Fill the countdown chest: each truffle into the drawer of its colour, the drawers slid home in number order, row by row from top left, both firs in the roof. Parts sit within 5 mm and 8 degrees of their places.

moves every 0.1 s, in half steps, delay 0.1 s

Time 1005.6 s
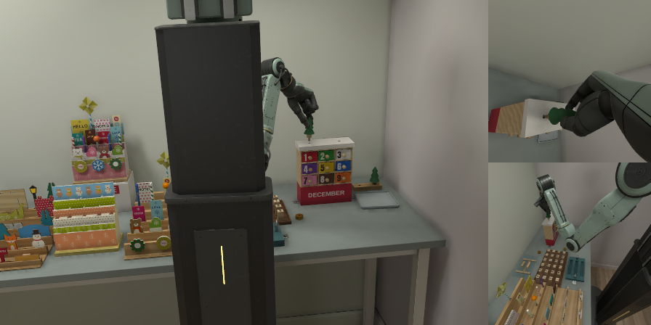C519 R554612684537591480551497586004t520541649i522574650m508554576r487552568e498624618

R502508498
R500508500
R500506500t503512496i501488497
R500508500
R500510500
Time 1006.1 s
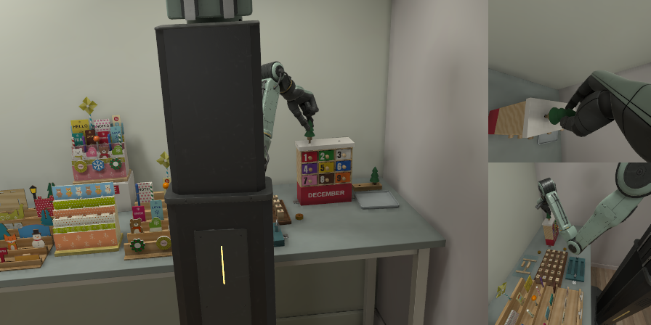C519 R554614683539590482551495586004t520541649i521574650m508554576r487552568e497626615

hold
hold
hold
R500508500
R500514500
R500516500498500500500
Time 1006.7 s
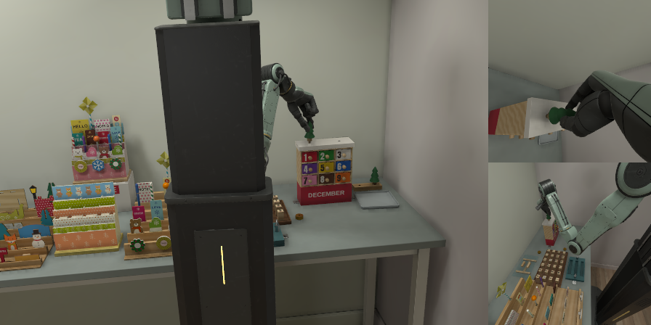C519 R554615683539590482551495586004t521541648i521574650m508554576r487552568e496627613

R500516500
R500510500498500498500
hold
hold
Rt500508498i501490497
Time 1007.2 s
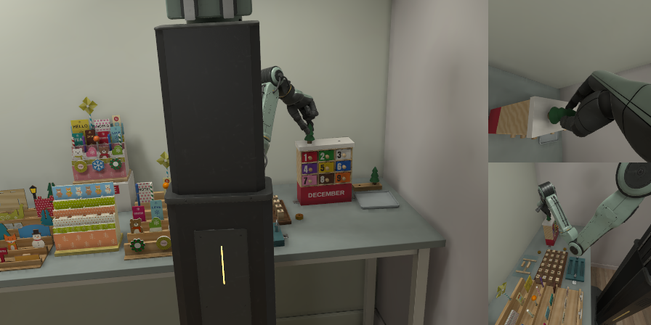C519 R554618683540590481551495586004t521541648i521574650m508554576r487552568e495628612

Rt500503499i500497499
Rt500499500i500501500
hold
Rt500499500i500501500
R502504500
Rt501497500i500502500
